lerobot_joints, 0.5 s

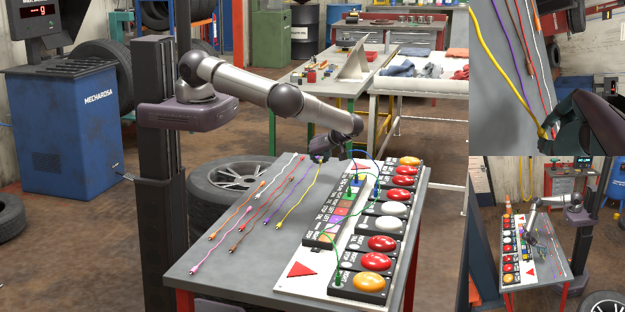R joints 17 100 68 78 138 -72 20, 405 286 58, -9 61 -78, -99 -17 -2, 1, tips 12 35 124, 16 57 125, 7 45 63, -10 42 56, -22 42 51. Torso joints 877. Base. Camera 877 -1640 764, -37 87 -33, 92 38 -2
{"j1.pos": 16.7, "j2.pos": 99.8, "j3.pos": 67.9, "j4.pos": 77.6, "j5.pos": 138.4, "j6.pos": -72.1, "j7.pos": 20.2, "grip.pos": 1, "thumb_x.pos": 11.6, "thumb_y.pos": 35.2, "thumb_z.pos": 124.2, "index_x.pos": 16.2, "index_y.pos": 57.2, "index_z.pos": 125.5, "middle_x.pos": 6.8, "middle_y.pos": 45.2, "middle_z.pos": 62.9, "ring_x.pos": -10.4, "ring_y.pos": 42.4, "ring_z.pos": 56.1, "little_x.pos": -21.8, "little_y.pos": 41.8, "little_z.pos": 51.0, "t1.pos": 877.3, "forward.pos": 0.0, "left.pos": 0.0, "turn_left.pos": 0.0}

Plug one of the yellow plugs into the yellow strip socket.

{"j1.pos": 10.0, "j2.pos": 88.5, "j3.pos": 65.5, "j4.pos": 81.0, "j5.pos": 128.0, "j6.pos": -75.0, "j7.pos": 18.5, "grip.pos": 0, "thumb_x.pos": 14.7, "thumb_y.pos": 48.1, "thumb_z.pos": 120.2, "index_x.pos": 17.2, "index_y.pos": 46.7, "index_z.pos": 122.2, "middle_x.pos": 6.8, "middle_y.pos": 44.7, "middle_z.pos": 62.7, "ring_x.pos": -10.1, "ring_y.pos": 42.2, "ring_z.pos": 56.1, "little_x.pos": -21.0, "little_y.pos": 40.9, "little_z.pos": 51.8, "t1.pos": 877.2, "forward.pos": -0.2, "left.pos": 0.1, "turn_left.pos": 0.0}
